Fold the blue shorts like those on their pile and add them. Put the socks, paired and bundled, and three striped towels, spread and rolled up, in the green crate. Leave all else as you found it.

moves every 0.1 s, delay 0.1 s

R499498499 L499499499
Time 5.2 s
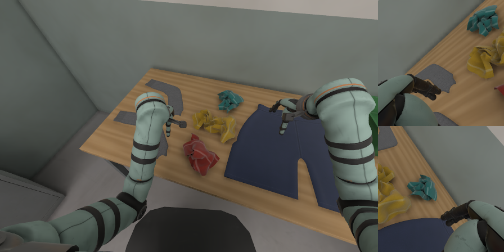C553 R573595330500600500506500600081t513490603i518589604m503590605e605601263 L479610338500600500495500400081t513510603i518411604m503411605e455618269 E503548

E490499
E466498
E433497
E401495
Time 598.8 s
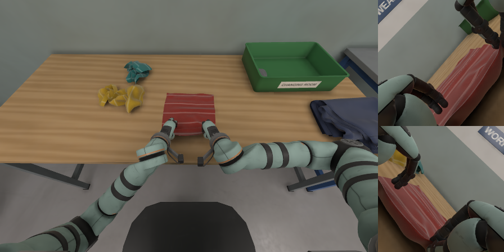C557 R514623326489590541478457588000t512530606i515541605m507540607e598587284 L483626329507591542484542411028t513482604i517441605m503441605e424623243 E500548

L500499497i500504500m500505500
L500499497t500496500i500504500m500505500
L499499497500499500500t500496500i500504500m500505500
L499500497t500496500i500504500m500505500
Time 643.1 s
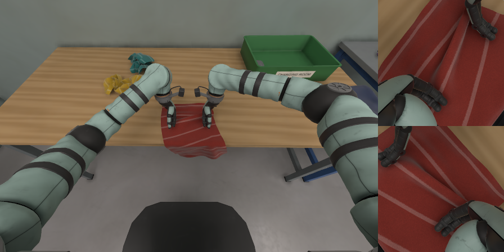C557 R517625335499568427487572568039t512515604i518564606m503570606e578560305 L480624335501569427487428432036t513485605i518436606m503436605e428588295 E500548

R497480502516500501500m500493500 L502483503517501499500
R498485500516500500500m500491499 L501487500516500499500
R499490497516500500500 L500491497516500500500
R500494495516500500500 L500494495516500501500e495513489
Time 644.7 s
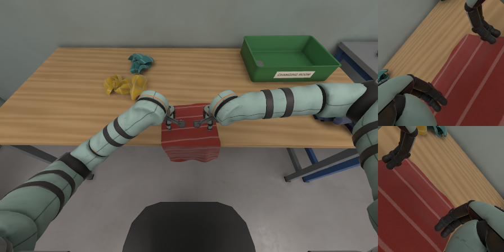C557 R517617330500600491488509599036t512515604i518564606m503564605e592554300 L481616330501600491488491401036t513485605i518436606m503436605e416601282 E500548

hold
hold
hold
hold
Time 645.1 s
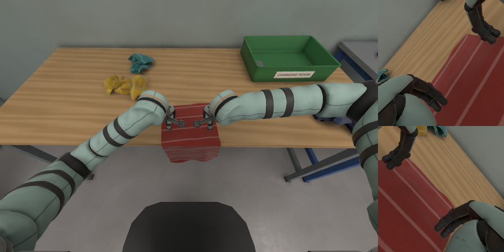C557 R517617330500600490488509599036t512515604i518564606m503564605e592554301 L481616331501600491488491401036t513485605i518436606m503436605e416601282 E500548

hold
hold
hold
hold
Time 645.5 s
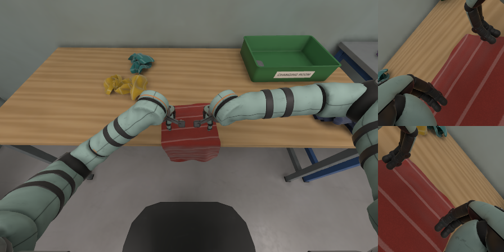C557 R517617330500600490488509599036t512515604i518564606m503564605e592554300 L481616331501600491488491401036t513485605i518436606m503436605e416601282 E500548

hold
hold
R501499506t500501500i500498500 L498498504501499500500t500499500i500501500m500501500
R502499514501500500500t501506499i500495499m500498499 L495498511501498500500
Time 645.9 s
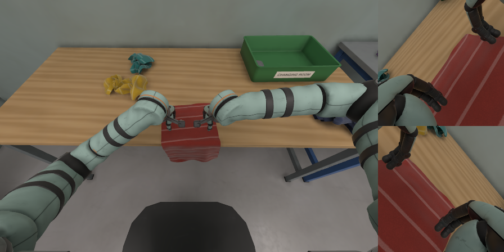C557 R517617331500600490488509599036t512515604i518564606m503564605e592554301 L481616331501600491488491401036t513485605i518436606m503436605e416601282 E500548

R503499521t501503500i500497500m500499500 L494499517501498500500
R503499526502500500500t500500501i500501500 L493500521501498500500
R503499528502499500500 L492500523502497501500
R503500528502499500500 L492500523502496501500
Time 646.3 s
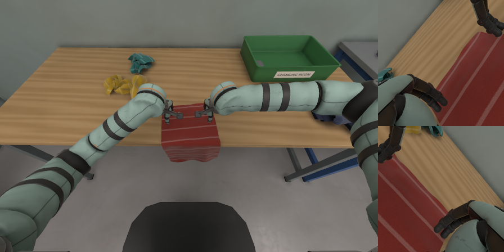C557 R518617341500600492488508599032t513517604i518561605m503563605e592555301 L478617339501600492491492401034t513484605i518437606m503437605e416599284 E500548

R504501527503499500500t500499500 L492501522502496500500
R504502527503499500500 L492502522503496500500
R504504527504499500500 L492504522504495501500
R503508525504499500500 L492507520504495501500
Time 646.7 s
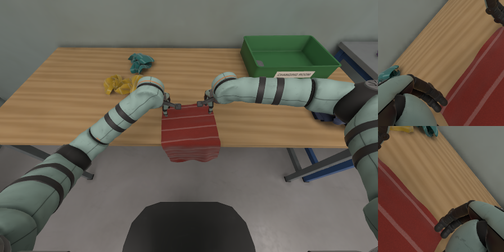C557 R520618354500600495486505599034t513516605i518563605m503563605e590556301 L475618350500600496498496400034t513484605i518437606m503437605e417597286 E500548

R502515517504499500500 L495515514503495500500
R501520509 L497521508503495500500
R501519503502499500500 L499519502
R500513500 L500513499501499500500
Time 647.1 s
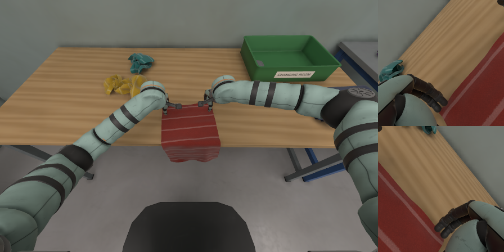C557 R521626361500600499485501599034t513516605i518563605m503563605e587561302 L473626356500600499505499400034t513484605i518437606m503437605e418598286 E500548

R500506498 L500506498
R500501498
hold
hold
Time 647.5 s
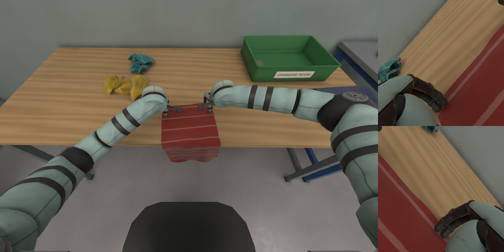C557 R521629361500600500484500599034t513516605i518563605m503563605e587564301 L473629356500600500506500400034t513484605i518437606m503437605e418599285 E500548

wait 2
L500499499
R500501499 L500501500
R500503500501501500500 L500503500
R500503500 L500504499
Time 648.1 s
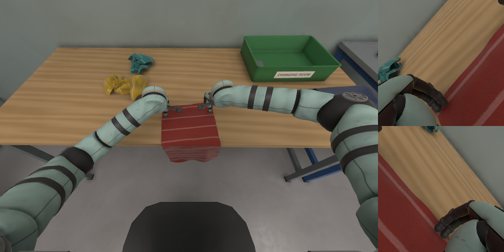C557 R521629361500600500484500599034t513516605i518563605m503563605e586564301 L473629356500600500506500400034t513484605i518437606m503437605e418599285 E500548

R500502499 L500504499
L500503499
R500500499 L500502499
hold
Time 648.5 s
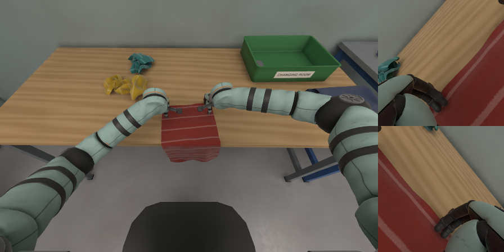C557 R521631361500600500485500599034t513516605i518563605m503563605e586566301 L473631356500600500506500400034t513484605i518438606m503437605e418599284 E500548

R500500500
R500501500 L500501499t500501500
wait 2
R500501499t500506500i500495500m500495500 Lt500495500i500506500m500504500
hold
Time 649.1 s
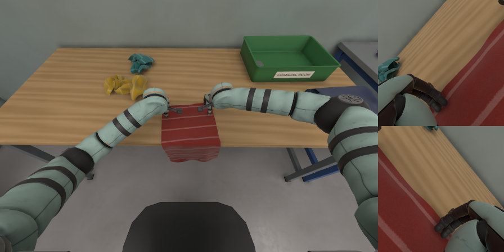C557 R521631362500600500485500599035t513515605i518562605m503563605e586566302 L473631357500600500506500400034t513484604i518437605m503437605e418599285 E500548

Ri500495500 Lm500504500
Rt500506500i500495500m500495500 L500502499t500495500i500506500m500504500
Rt500506500i500495500m500495500 Li500506500m500504500
Rt500506500i500495500m500495500 Lt500495500i500506500m500504501
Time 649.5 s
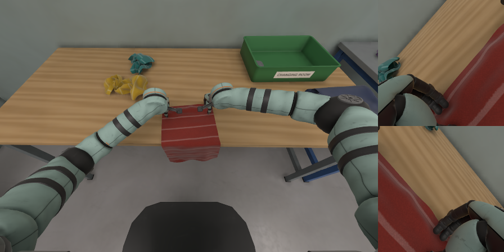C557 R521631362500600500485500599026t512519605i518557605m503557605e586566302 L473631357500600500506500400025t513480605i518442606m503442605e418599285 E500548

Rt500506499i500494500m500495500 L500501499t500495500i500507499m500504500
Rt500507499i500494500m500495500 Lt500495500i500507499m500505500
Rt500507499i500494499m500495500 Lt500495500i500507500m500505500
Ri500493500m500495500 Lt500495500i500505500m500505500
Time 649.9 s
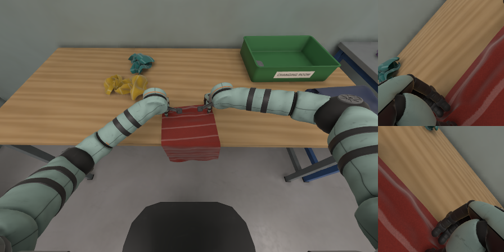C557 R521631362500600500485500599015t512524605i518552606m503551605e586566302 L473631357500600500506500400015t513475605i518449605m503447605e418599285 E500548

Rt500504500i500494500m500495500 Lt500494500i500505500m500505500
Rt500504500i500494500m500495500 Lt500494500i500507500m500505500
Rt500504500i500493499m500495500 Lt500494500m500505500
Rt500505500i500493498m500495500 Lt500493500i500506499m500505500
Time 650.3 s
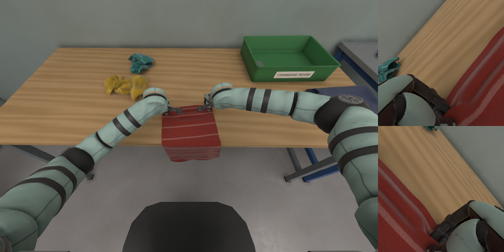C557 R521631362500600501485499599004t512529605i518546606m503545605e586566302 L473631357500600500506500400004t513470605i518455606m503453605e418599285 E500548

R500502499t500505500i500494498m500495500 Lt500498499i500506498m500506500
Rt500504500i499496499m500497500 L499502500m500506500
Rt501511496i498492497m500496498 Lt500495498i499503499m500502499
Rt502521492i497485494m501493496 Lt501484496i499507498m500502498
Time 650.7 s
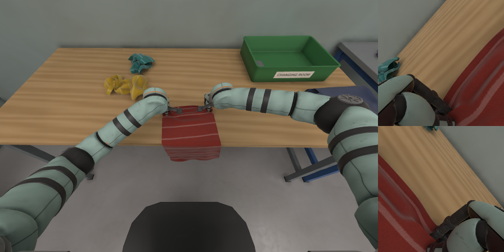C557 R521631362500600501485499599000t513530605i519544606m503541606e586566302 L473631357500600500505500400000t513470606i519458606m503458606e418599285 E500548

R500502499t503527487i497480490m501491494 Lt502475491i498512494m501504496
Ri497481491 Lt503470487i498517492m501507496
Lm501507496
Rt503527488 Lt503472487
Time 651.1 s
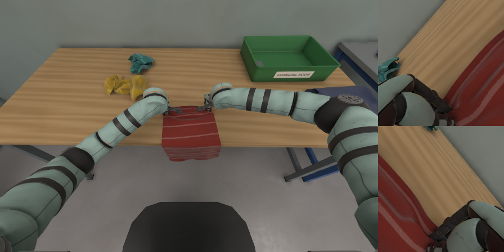C557 R521631362500600501485499599000t513531605i519541605m505540605e586566302 L473631357500600500505500400000t513467605i519457606m504458605e418599285 E500548

hold
hold
hold
hold
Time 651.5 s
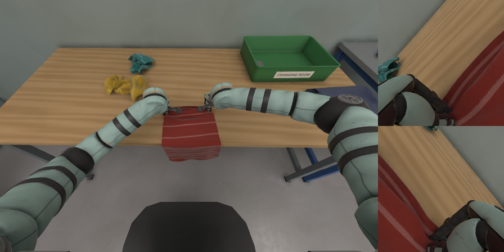C557 R521631362500600501485499599000t513531605i518541605m505540605e586566302 L473631357500600500505500400000t513467605i517457606m505458605e418599285 E500548

hold
hold
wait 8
R501493500503502500500 L501493501503501500500
R502484501506504501500 L502484503506502500500
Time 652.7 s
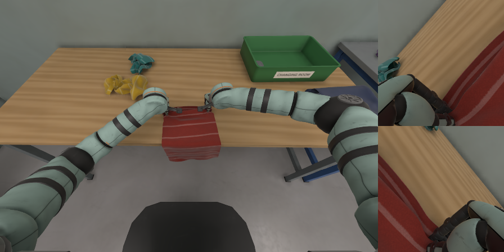C557 R521631362500600501485499599000t513531605i518541605m505540605e586566302 L473631357500600500505500400000t513467605i517457606m505458605e418599285 E500548

R503474502508506501500 L503474506509502500500
R504467502510508500500 L504468506511503500500
R503465503512508500500 L503465507512503501500
R501466505511506501500 L501466509512502501500
